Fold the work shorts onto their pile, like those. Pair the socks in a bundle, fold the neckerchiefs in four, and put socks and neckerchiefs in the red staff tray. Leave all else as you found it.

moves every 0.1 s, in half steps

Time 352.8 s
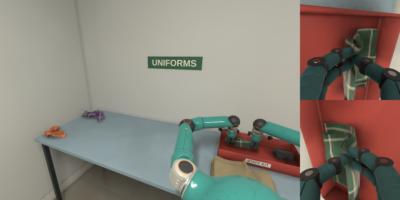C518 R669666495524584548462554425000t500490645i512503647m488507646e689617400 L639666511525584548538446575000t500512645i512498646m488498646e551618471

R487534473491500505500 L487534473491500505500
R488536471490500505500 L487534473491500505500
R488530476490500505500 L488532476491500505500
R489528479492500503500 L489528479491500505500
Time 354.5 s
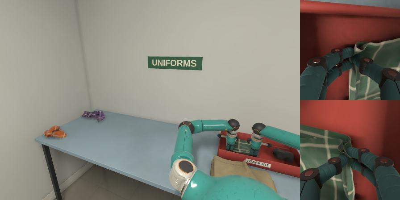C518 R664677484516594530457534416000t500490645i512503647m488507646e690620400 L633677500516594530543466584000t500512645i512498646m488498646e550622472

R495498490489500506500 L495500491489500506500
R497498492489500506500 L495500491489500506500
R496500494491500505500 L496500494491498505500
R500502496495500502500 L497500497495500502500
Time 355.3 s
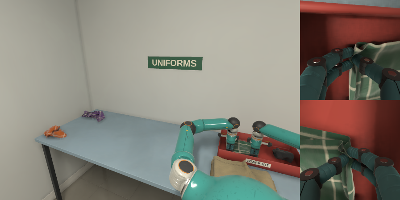C518 R663677482511597522456525414000t500490645i512503647m488507646e688621401 L632677498511597521544476587000t500512645i512498646m488498646e553622472

hold
Rt500512495
R502500501t500506497i500497497m500498498 L501500503t500494497i500502498m500501499
Rt500495499i500510499m500508500 Lt500504500i500489500m500488501
R501500503t500487501i500519500m500515501 L501500503t500511500i500480500m500480501
R501500503t500485501i500520501m500516501 Lt500513501i500479501m500479501
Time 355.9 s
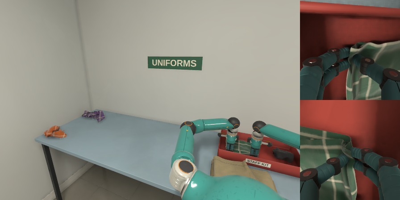C518 R663677482511597522456525414003t500489644i512506645m488510646e688621402 L632677498511597522544476587001t500513645i512494646m488493646e553622471

R501500503i500514501m500511501 L501500503i500485501m500486501
Rt500495500i500506500m500505500 Lt500504500i500493500m500494500
R500498500497498501500t500499500m500501500 L500498500t500501500i500498500
R497486497495498502500 L499486497497500501500
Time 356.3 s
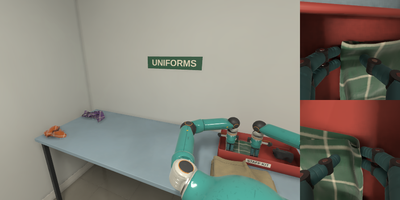C518 R664677483511597521456524413030t500475645i512523646m488523647e688621402 L633677498511597522544476587030t500524645i512477647m488477647e553622471

R494472493494500504500 L497472492492500503500
R494454489491500505500 L494454487491502505500
R493440484492500503500e493468497 L491442486492500503500
R494436483495500502500e495460491 L489436485495500502500
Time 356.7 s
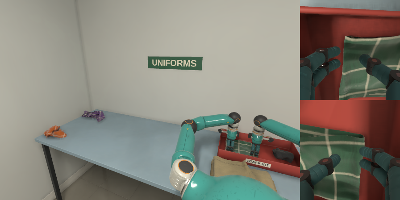C518 R663669481508598517456518412030t500476645i512523646m488523647e687616402 L632669496508598517545481587030t500524645i512477647m488477647e554618470

R497436481e501466486 L486436486
R500436478e503470486 L484436487
R502436479 L483436489
R503444482 L482444491
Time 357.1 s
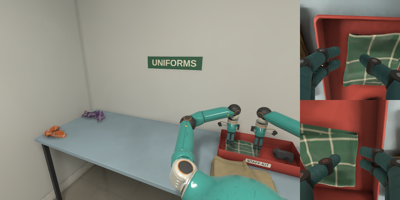C518 R662654476508599515455517412030t500476645i512523646m488523647e687609399 L628654493508599515545483588030t500524645i512477647m488477647e552611469

R504450484 L485452494
R505464487 L488464497
R504474491 L490474498
hold
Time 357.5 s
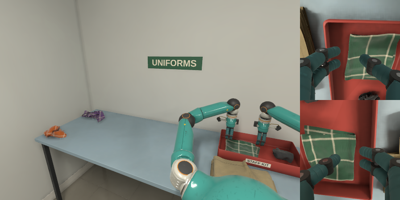C518 R663645473508599515455517412030t500476645i512523646m488523647e687606397 L625645492508599515545483588030t500524645i512477647m488477647e550607469

R500496500 L500496500
R500500500
L500500500
R496500499t500496500i500505500m500505500 L497500501t500504500i500496500m500496500
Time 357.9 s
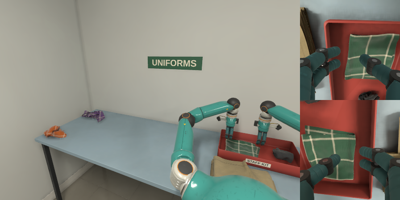C518 R663645473508599515455517412030t500476645i512523646m488523647e687606397 L625645492508599515545483588030t500524645i512477647m488477647e550607468

R483500495t500493500i500508500m500507500 L493498506t500507500i500493500m500493500
R464498492499502502500i500507500m500507500 L487496512t500507500
R445496487497504503500 L479492522500502500500
R427496482495506502500e479488511 L472490528m500498500
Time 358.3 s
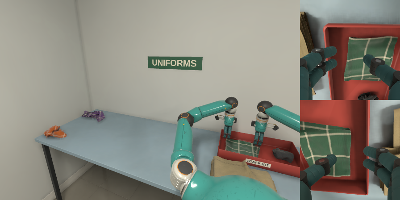C518 R656644471507599514454516413044t500469645i512530646m488530647e686605398 L622644495508599515545483588043t500531645i512470647m488471647e548607469

R420494479495506502500e473484513 L469490529501502498500
R420494479495504502500e470486516 L469490529501502498500
R422496480495504502500e469490518 L469490529500504500500
R419496481497504503500e467490519 L471488530
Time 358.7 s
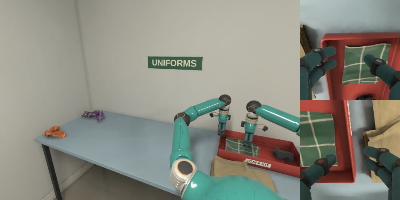C518 R639643466506599510450512414045t500469645i512531646m488531647e679602402 L616642501509598515547483587044t500532645i512470647m488470647e543606470

R419494481496506505500e465490518 L469488529500502500500
R420494479494506504500e463492518 L469490529501502498500
R422494480495504502500e459488518 L469488531501502498500
R422494480497504503500 L470488531498502499500
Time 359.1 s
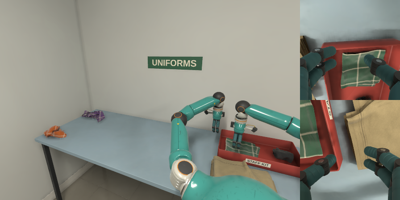C518 R621642462504600507447508416045t500469645i512531646m488531647e671600406 L609639507510598515548482586044t500532645i512470647m488470647e539606470

R420494479496504505500 L471490530498502499500
R420496479494506504500 L471490530500502500500
R421496482495506502500 L469490529501502498500
R422494480497504503500 L470488527501502498500
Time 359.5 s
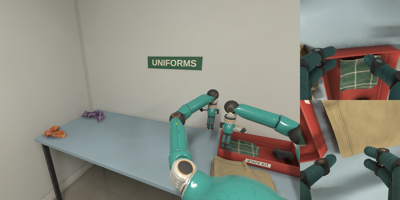C518 R606641458502600504444504417045t500469645i512531646m488531647e660598410 L603637513510599514549483585044t500532645i512470647m488470647e536606470

R430494481497504503500 L473490526500502500500
R439496485497504503500e457490507 L476492523
R455498489497502503500 L482494519500502500500
R469498492 L489494513
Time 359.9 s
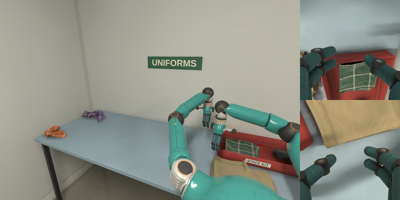C518 R591640454501600501441501419045t500469645i512531646m488531647e651596412 L597635519511599513551483584044t500532645i512470647m488470647e535606470

R484498496499502502500 L496496505
hold
R500500500
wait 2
B500501500
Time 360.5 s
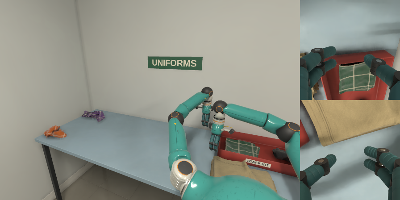C518 R588640453500600500441500420045t500469645i512531646m488531647e650596412 L596635519511598513551483584044t500532645i512470647m488470647e534605470

B500502500
B500504501
B501505501
B501506501
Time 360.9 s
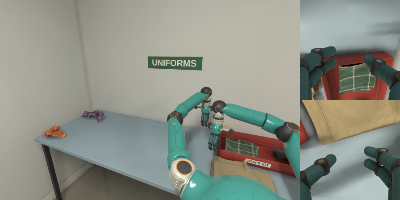C518 R587640454500600500441500419045t500469645i512531646m488531647e648596413 L595635520511598513551483584044t500532645i512470647m488470647e533605471

B501508501
B501510501
L497500501 B501511502
B501512502
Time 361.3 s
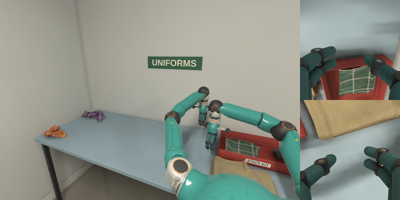C518 R584640456500600500441500419045t500469645i512531646m488531647e645596416 L592635522511598513551483585044t500532645i512470647m488470647e529605473

B501514502
B501515502
B502516503
B502518503
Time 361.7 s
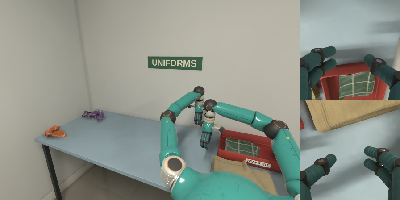C518 R578640459500600500442500419045t500469645i512531646m488531647e639596420 L585635525511598513550483585044t500532645i512470647m488470647e523605476

B502519503
B502520503
B502522503
B502523503
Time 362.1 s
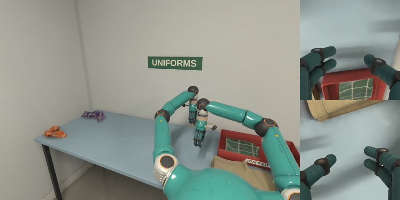C518 R569640464500600500442500418045t500469645i512531646m488531647e631596425 L575635531511598514549483585044t500532645i512470647m488470647e514605480

B502524504
B502525504
B503527504
B503528504
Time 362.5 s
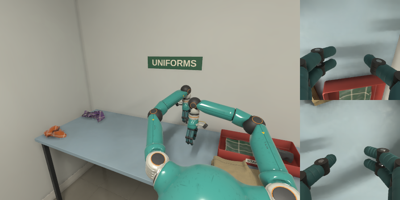C518 R559640469500600500443500418045t500469645i512531646m488531647e620596432 L565635536511598514548483586044t500532645i512470647m488470647e503605485

B503529504
B503530504
B503531505
B503531505
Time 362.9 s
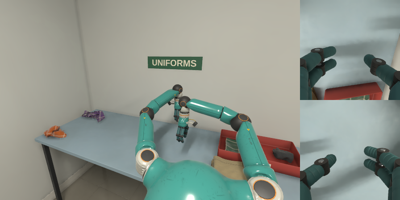C518 R547640476500600500444500417045t500469645i512531646m488531647e608596439 L552635543511598514547483587044t500532645i512470647m488470647e490605492

B503532505
B503534505
B503535505
B503535505
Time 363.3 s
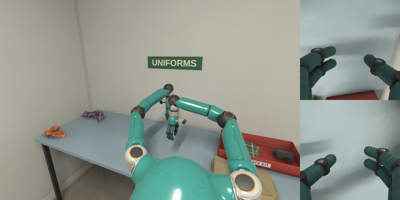C518 R533640483500600500446500416045t500469645i512531646m488531647e594596447 L536635550510598514546483587044t500532645i512470647m488470647e476605498

B503536506
R500500500 B503537506
B504537506
B504538505
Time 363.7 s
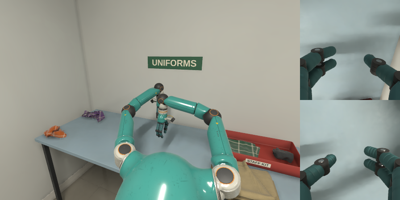C518 R514640492500600500447500415045t500469645i512531646m488531647e579596456 L517635559510598514544483588044t500532645i512470647m488470647e459605505

B504539506
B503539506
B503539506
B504540506
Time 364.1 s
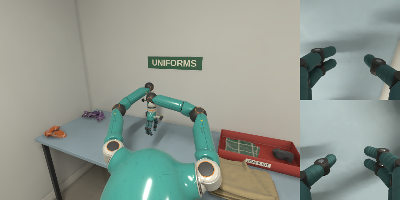C518 R497640500500600500449500414045t500469645i512531646m488531647e562596465 L499635567510598514542483589044t500532645i512470647m488470647e442605512

B504540506
B504541506
B504541506
B504541506
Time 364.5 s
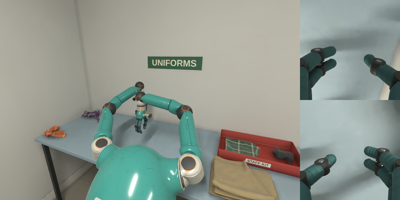C518 R479640508500600500450500413045t500469645i512531646m488531647e545596475 L480635575510598515541483590044t500532645i512470647m488470647e424605519

B504541506
B504541506
B503541507
B503542507
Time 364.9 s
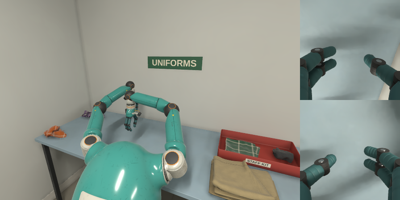C518 R461640516500600500452500412045t500469645i512531646m488531647e527596484 L460635583509598515539483590044t500532645i512470647m488470647e405605525

B504542506
B504541506
B504541506
B504540506
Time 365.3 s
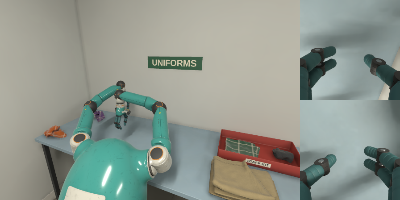C518 R442640524500600500454500411045t500469645i512531646m488531647e509596493 L440635590509598515537483591044t500532645i512470647m488470647e387605532

B504540506
B504540506
B504540506
B503540506
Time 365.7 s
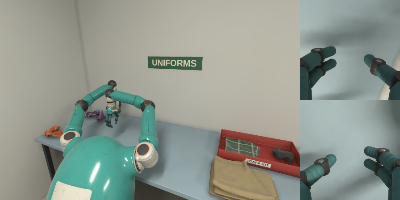C518 R424640530500600500455500411045t500469645i512531646m488531647e492596501 L421635597509598515536483592044t500532645i512470647m488470647e368605538

B503539506
B504538506
B504538506
B503537506
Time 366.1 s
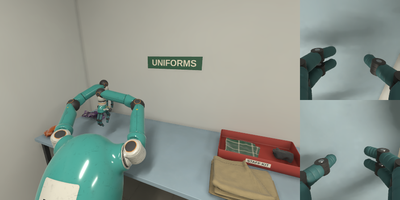C518 R407640537500600500457500410045t500469645i512531646m488531647e475596508 L402635603509598515534483592044t500532645i512470647m488470647e350605543

B503537505
B503536505
B504535505
B504534505
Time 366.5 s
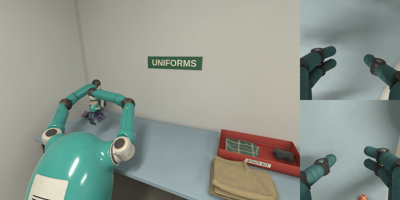C518 R390640542500600500458500409045t500469645i512531646m488531647e459596515 L384635609508598515533483593044t500532645i512470647m488470647e334605548

B503533505
B503532505
B503532505
B503531505
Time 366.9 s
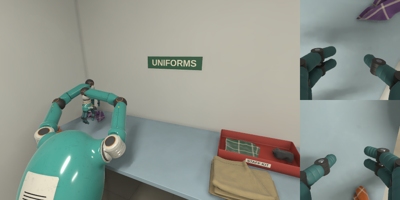C518 R377640546500600500460500409045t500469645i512531646m488531647e444596521 L370635613508598515531483593044t500532645i512470647m488470647e319605552

B502529505
B502528504
B503527504
B503526504
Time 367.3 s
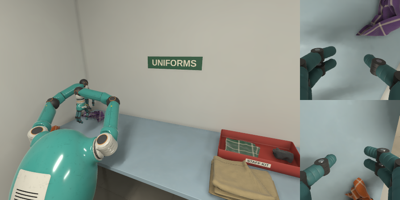C518 R363640550500600500461500408045t500469645i512531646m488531647e431596526 L356635617508598516530483594044t500532645i512470647m488470647e306605555

B502525504
B502524503
B502523503
B502522503
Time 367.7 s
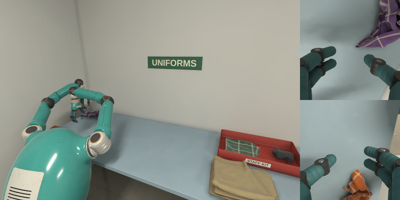C518 R351640554500600500462500408045t500469645i512531646m488531647e420596530 L342635620508598516529483594044t500532645i512470647m488470647e294605558

B502520503
B502518503
B502517503
B502516503
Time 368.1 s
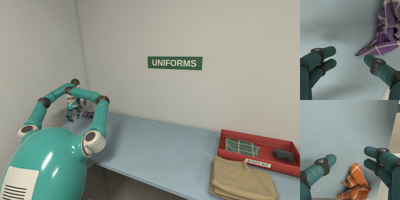C518 R342640557500600500463500407045t500469645i512531646m488531647e411596533 L333635623508598516528483594044t500532645i512470647m488470647e285605560

B501515502
B501513502
B501512502
B501511502
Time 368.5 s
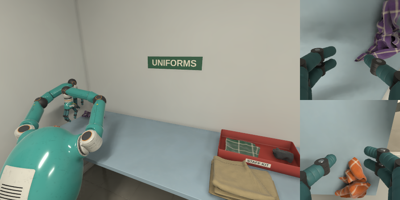C518 R335640559500600500463500407045t500469645i512531646m488531647e405596535 L326635624507598516527483595044t500532645i512470647m488470647e279605561

B501509501
B501507501
B501506501
B500505501
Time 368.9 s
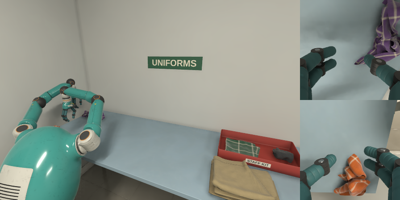C518 R332640560500600500464500407045t500469645i512531646m488531647e402596536 L322635626507598516527483595044t500532645i512470647m488470647e275605562

B500503500
hold
hold
hold
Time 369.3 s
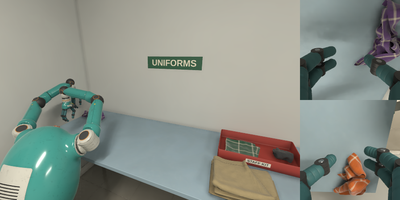C518 R331640560500600500464500407045t500469645i512531646m488531647e401596536 L321635626507598516527483595044t500532645i512470647m488470647e275605562

hold
hold
R486510503t500501500m500499500
R469524507500498500500t500505499i500497499m500496499
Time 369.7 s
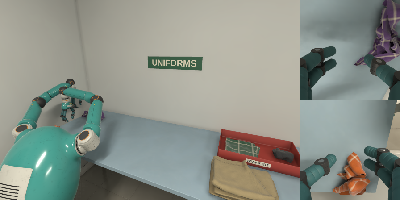C518 R329642560500600500464500407044t500469645i512530646m488530647e400597537 L322635626507598516527483595044t500532645i512470647m488470647e275605562

R453542511500496500500t500503500i500497500m500496500
R443554514500494500500t500503500
R443564514500494500500t500507498i500494499m500494499
R448570512500496500500t500501500i500499500m500499500e447536503
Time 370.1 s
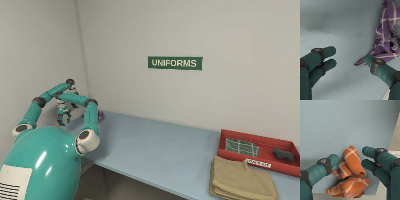C518 R319652563500600500467500405036t500473645i512527646m488526646e389604538 L321635626507598516527483595044t500532645i512470647m488470647e275605562

R458574509500496500500t500505499i500496499m500495499e461536502
R465578508500496500500t500497502i500501501m500501501e469540503
R474574507t500498501
R481564503502498501500i500501501
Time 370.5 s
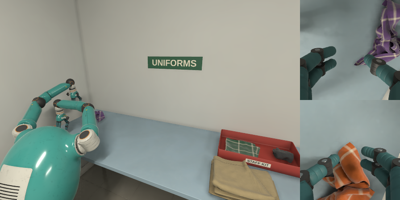C518 R310670565500600500470500405035t500474645i512526646m488525647e381612538 L321635626507598516527483595044t500532645i512470647m488470647e275605562

R488550502
R494536500m500501500
R498518499
hold
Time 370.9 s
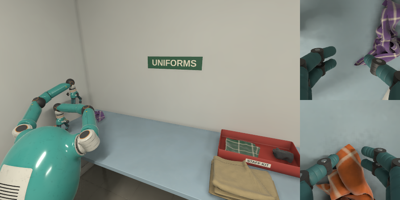C518 R309676565500600500470500404036t500473646i512526647m488526647e380617539 L321635626507598516527483595044t500532645i512470647m488470647e275605562

hold
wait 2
R499512504
R496524505498498499500
R497520503
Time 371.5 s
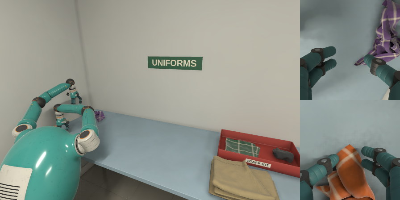C518 R309679565500600500471500404036t500473646i512526647m488526647e379619539 L321635626507598516527483595044t500532645i512470647m488470647e275605562

hold
hold
hold
hold
R500504500
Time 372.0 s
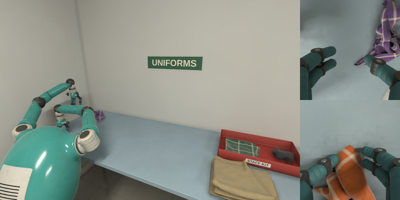C518 R309679565500600499471500404036t500473646i512526647m488526647e379619539 L321635626507598516527483595044t500532645i512470647m488470647e275605562

R500506500
R500506500
R500504500
R500506500
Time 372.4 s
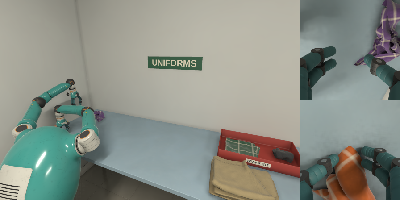C518 R309681565500600499471500404036t500473646i512526647m488526647e379620539 L321635626507598516527483595044t500532645i512470647m488470647e275605562

R500506500
R500506500
hold
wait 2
Rt500505500i500495500m500494500
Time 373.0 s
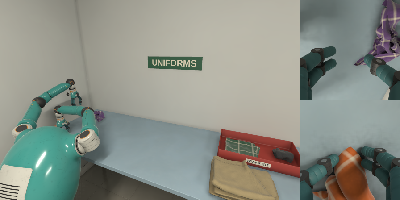C518 R309682565500600499471500404036t500473646i512526647m488526647e379621540 L321635626507598516527483595044t500532645i512470647m488470647e275605562

hold
Rt500505500i500495500
R500502500t500505500i500495500m500494500
R500504500t500505500i500495500m500494500
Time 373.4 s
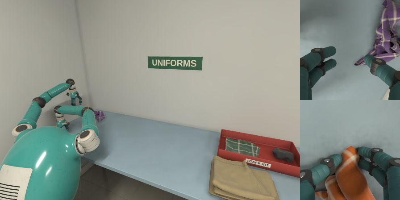C518 R309682565500600499471500404025t500479645i512521647m488520647e379621540 L321635626507598516527483595044t500532645i512470647m488470647e275605562

Rt500505500i500495500
R500506500t500505500i500495500m500494500
Rt500505500i500495500m500494500
Rt500505500i500495500
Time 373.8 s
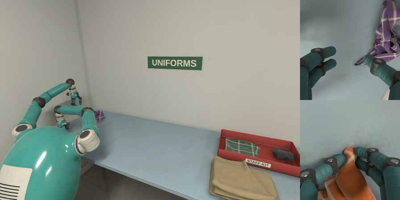C518 R309682565500600500471500404013t500484645i512515647m488514647e379621540 L322635626507598516527483595044t500532645i512470647m488470647e275605562

R500506500500500500500t500505500i500495500m500495500
Rt500505500i500495500m500494500
Rt500505500i500495500
Rt500505500i500495500m500494500
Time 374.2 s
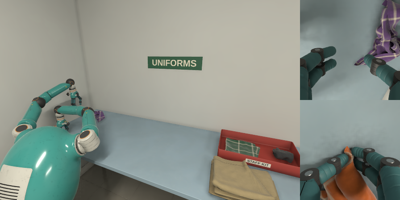C518 R309682565500600500471500404003t500489646i512510647m488508647e379621540 L322635626507598516527483595044t500532645i512470647m488470647e275605562

R500504500t500505500i500495500m500494500
Rt500505500i500495500m500494500
R501506498t500506500i500494500m500494500
Rt500507499i500494499
